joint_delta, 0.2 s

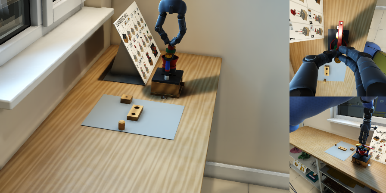R joints 122 38 -129 105 -67 20 -37, 766 -278 224, -1 0 -100, -99 -16 1, 4, tips 0 -14 176, 15 12 177, -15 14 177. Torso joints 642. Base. Camera 261 1483 814, 29 -86 -42, -94 -35 6

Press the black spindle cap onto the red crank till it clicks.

R501498497500502501501496t500511496i500491497m500491497 B500500500
